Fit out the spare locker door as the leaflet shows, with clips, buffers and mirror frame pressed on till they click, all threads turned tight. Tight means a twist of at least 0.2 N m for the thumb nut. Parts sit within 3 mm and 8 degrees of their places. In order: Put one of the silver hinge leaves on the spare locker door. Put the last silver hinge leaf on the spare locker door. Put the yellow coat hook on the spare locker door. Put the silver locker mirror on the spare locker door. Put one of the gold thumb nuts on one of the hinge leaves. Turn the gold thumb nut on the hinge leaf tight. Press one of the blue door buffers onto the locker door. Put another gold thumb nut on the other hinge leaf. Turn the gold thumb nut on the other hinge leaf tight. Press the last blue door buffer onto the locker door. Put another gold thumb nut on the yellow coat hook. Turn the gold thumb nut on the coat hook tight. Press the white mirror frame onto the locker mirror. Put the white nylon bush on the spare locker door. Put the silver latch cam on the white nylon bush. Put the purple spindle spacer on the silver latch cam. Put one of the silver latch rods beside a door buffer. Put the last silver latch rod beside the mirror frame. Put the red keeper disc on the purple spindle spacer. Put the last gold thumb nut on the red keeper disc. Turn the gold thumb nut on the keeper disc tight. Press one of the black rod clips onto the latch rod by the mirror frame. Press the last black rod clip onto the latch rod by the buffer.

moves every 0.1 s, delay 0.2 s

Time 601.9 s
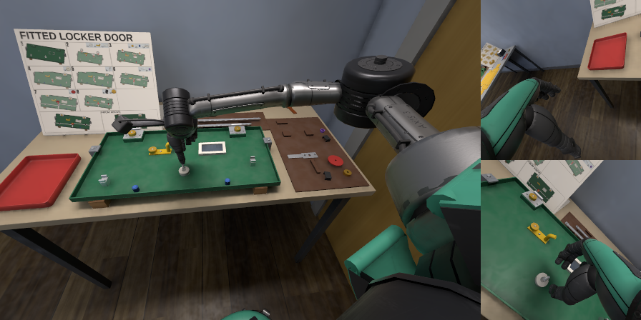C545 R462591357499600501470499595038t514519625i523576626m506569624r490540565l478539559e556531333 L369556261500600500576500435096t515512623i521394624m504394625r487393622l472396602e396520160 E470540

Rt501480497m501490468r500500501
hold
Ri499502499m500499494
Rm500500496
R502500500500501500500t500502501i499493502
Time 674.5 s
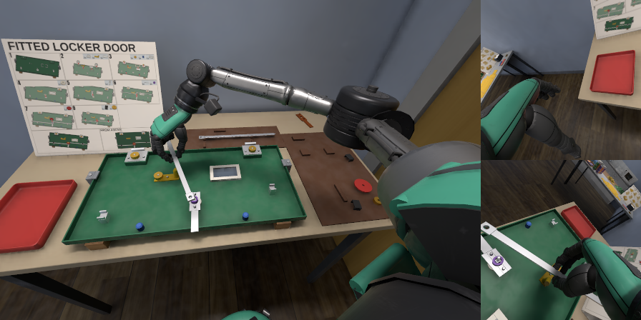C545 R459588350500600499413499450007t515537624i524559625m506559625r490542556l478542551e556542332 L369557261500600500576500435096t515512623i521394624m504394625r487393622l472396602e396520160 E470540

R489500483500481500500
R489499483500481500500
R489498482500482500500
R489498482500482500500
R489499483500481500500
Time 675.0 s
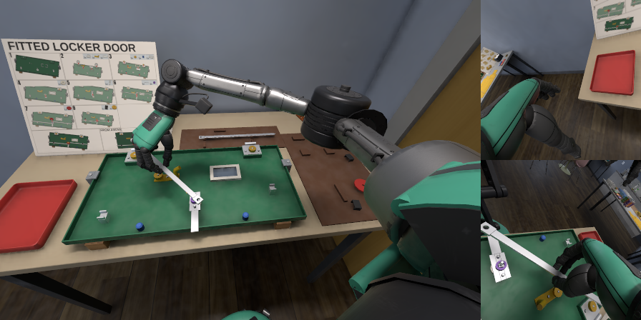C545 R453588340500600500437500422007t515537624i524559625m506559625r490542556l478542551e544542332 L369557261500600500576500435096t515512623i521394624m504394625r487393622l472396602e396520160 E470540

R489499483500481500500
R489499482500482500500
R489499482500482500500e476496495
R489500482500481500500e475496493
R489501483500481500500e475498491
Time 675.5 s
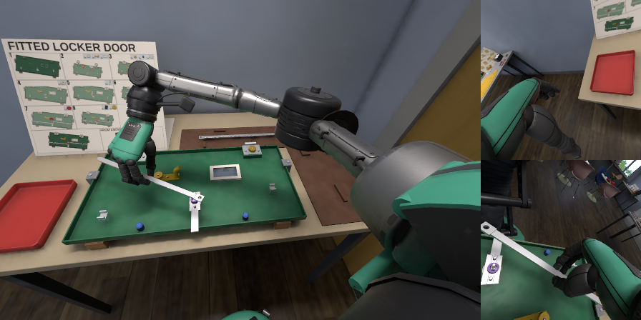C545 R447588331500600499467499406007t515537624i524559625m506559625r490542556l478542551e532543330 L369557261500600500576500435096t515512623i521394624m504394625r487393622l472396602e396520160 E470540

R490503483500481500500e475498491
R490506484500481500500
R492505488500486500500
R496502494
hold
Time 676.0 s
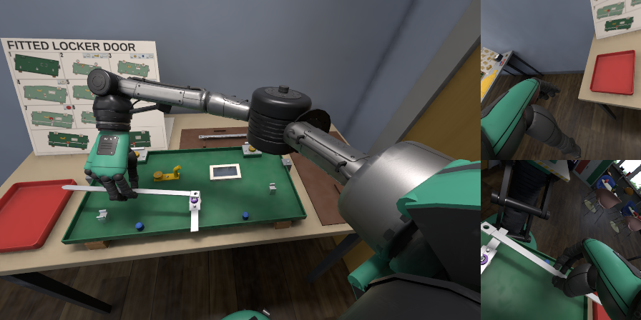C545 R442590322500600499502499400007t515537624i524559625m506559625r490542556l478542551e518541325 L369556261500600500576500435096t515512623i521394624m504394625r487393622l472396602e396520160 E470540

R501499500500500500500
hold
R499505498500497500500
R496515493501492501500
R495522492501492501500t500512496r500501500
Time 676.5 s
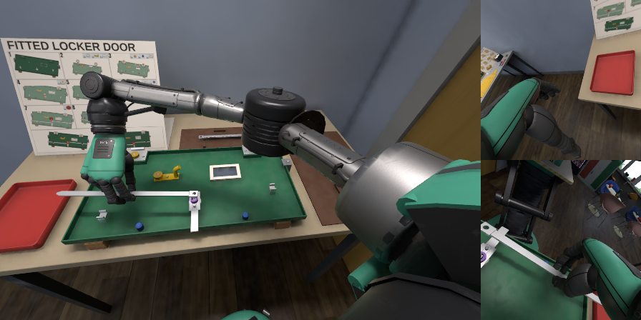C545 R441590321500600499505499400007t515537624i524559625m506559625r490542556l478542551e515541324 L369556261500600500576500435096t515512623i521394624m504394625r487393622l472396602e396520160 E470540

R497524496500496500500
R500519499
R501508500
hold
hold
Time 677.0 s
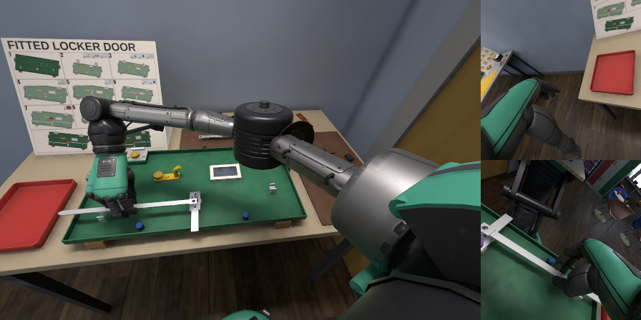C545 R440601319500600500514500401007t515537624i523559625m506559625r490543556l478542551e511546321 L369556261500600500576500435096t515512623i521394624m504394625r487393622l472396602e396520160 E470540

hold
R500501500
R500503500500500501500
R501504499
R501503499
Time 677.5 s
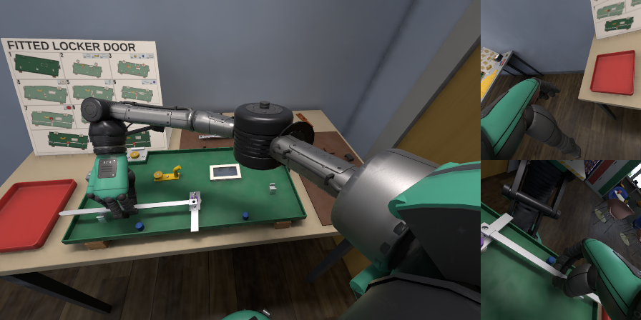C545 R440601319499600500514500401007t515537624i523559625m506559625r490543556l478542551e512546321 L369556261500600500576500435096t515512623i521394624m504394625r487393622l472396602e396520160 E470540

R500503500
R500502500
R500502500
R500502500
R500502500
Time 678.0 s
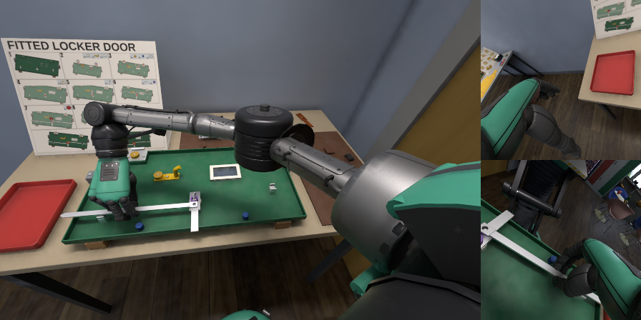C545 R440603319499600500514500401007t515537624i523559625m506559625r490543556l478542551e512547321 L369556261500600500576500435096t515512623i521394624m504394625r487393622l472396602e396520160 E470540

R501502500
hold
R500500500
hold
hold
R500500499
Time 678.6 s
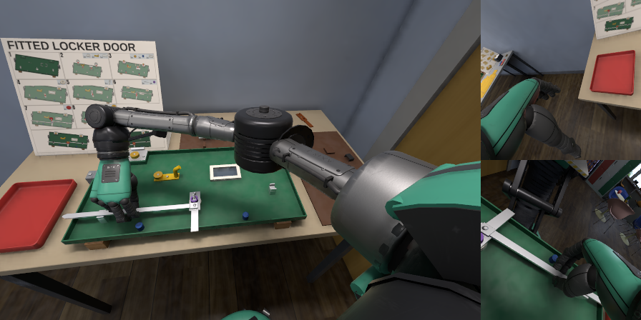C545 R440605319499600500514500401007t515537624i523559625m506559625r490543556l478542551e512548321 L369556261500600500576500435096t515512623i521394624m504394625r487393622l472396602e396520160 E470540

R500501499500500499500
R500501500
R500501500
Rt502512496i499493497
hold
hold
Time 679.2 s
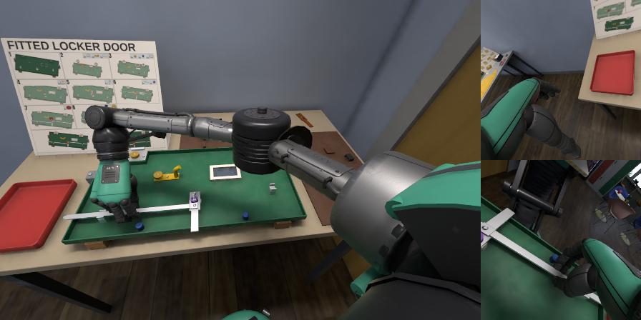C545 R440605319500600500514500401007t515537624i523559625m506559625r490543556l478542551e511548320 L369556261500600500576500435096t515512623i521394624m504394625r487393622l472396602e396520160 E470540

Rt501506498i499497499m500497498
Rt499500500i500500501m500501500
R500498500t500499500i500501500
R500497500t500499500i500501500m500502500
R501494500t500498500i500502500m500502500
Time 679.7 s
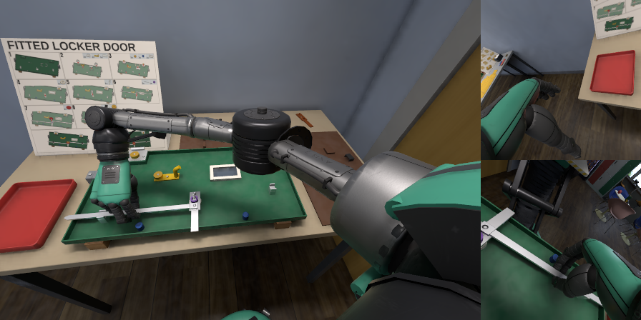C545 R440606319500600500514500401009t515536624i523560625m506560625r490543556l478542551e511548320 L369556261500600500576500435096t515512623i521394624m504394625r487393622l472396602e396520160 E470540

R501490500t500498500i500503500m500503500
R500484500t500496500i500502500m500501500r500499502l500499501e502490503
R500478500m500501500r500500504l500499504
R500474500r500499504l500499503
R500475500l501498503
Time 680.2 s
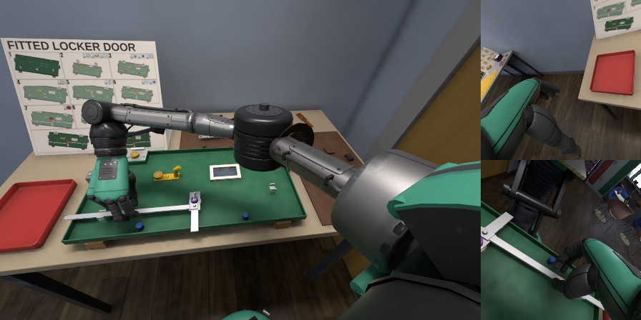C545 R440601319500600500514500401015t515532625i524563625m506563625r490543557l478541552e512546321 L369556261500600500576500435096t515512623i521394624m504394625r487393622l472396602e396520160 E470540

R500484500r500497504l501498503
R501494500r500498504l501499503
Rr500499504
R500500500l500500502
Rr500500502
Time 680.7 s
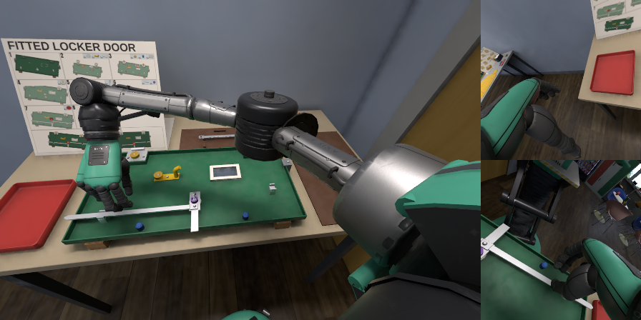C545 R440592319500600500514500401018t515530624i524563625m506563625r490540563l479538557e512542322 L369556261500600500576500435096t515512623i521394624m504394625r487393622l472396602e396520160 E470540

hold
R503500504500504500500t500499500i500501500m500501500l500501501
R508499512500511500500
R513499519500516500500i500501500
R515500521500518501500
R515500521500519501500e529500512
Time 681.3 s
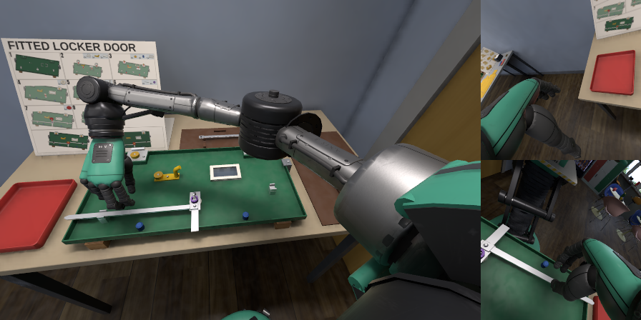C545 R441591321500600500506500400019t515530624i524564625m506564625r490540566l479539560e515542324 L369556261500600500576500435096t515512623i521394624m504394625r487393622l472396602e396520160 E470540

R515499521500519500500e528498510
R514499521500518500500
R514500520500518500500
R514500521500519500500
R515499521500519500500
